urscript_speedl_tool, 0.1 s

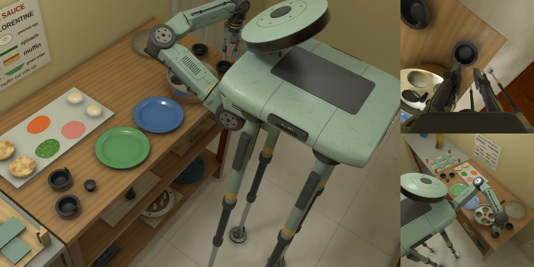R 227 1114 1439, -1 100 -1, 100 1 -8, 26. Base. Camera 1226, 7 75 66, 100 -9 0

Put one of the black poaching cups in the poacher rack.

speedl(in_tool([0.048, 0.064, 0.088, -0.06, 0.03, 0.04]), a=5)
rq_move(200)
set_base([0.000, 0.000, 0.00])
